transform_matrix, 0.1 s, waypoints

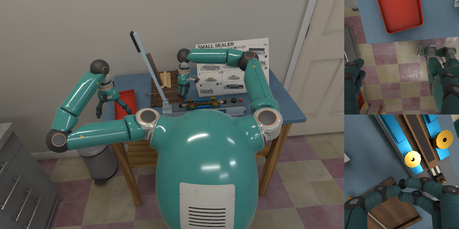R 437 103 80, -7 4 -100, -93 35 8, 0, tips 0 -10 131, 12 13 133, -12 1 129. L 183 404 174, 0 0 -100, 0 -100 0, 126, tips 0 75 145, 12 -74 147, -12 -74 147. Base. Camera -554 28 826, 74 11 -66, 8 -99 -8
right matrix: -0.355 -0.932 -0.069 0.437 -0.935 0.354 0.036 0.103 -0.009 0.077 -0.997 0.080; gripper: 0.000; thumb: 0.000 -0.010 0.131; index: 0.012 0.013 0.133; middle: -0.012 0.001 0.129
left matrix: 1.000 0.000 0.000 0.183 0.000 -1.000 0.000 0.404 0.000 0.000 -1.000 0.174; gripper: 0.126; thumb: 0.000 0.075 0.145; index: 0.012 -0.074 0.147; middle: -0.012 -0.074 0.147
base: 0.000 0.000 0.000

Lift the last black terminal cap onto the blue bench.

right matrix: -0.195 -0.979 -0.067 0.466 -0.981 0.193 0.024 0.093 -0.010 0.070 -0.997 0.066; thumb: 0.000 -0.006 0.129; index: 0.012 0.004 0.128; middle: -0.012 0.002 0.129
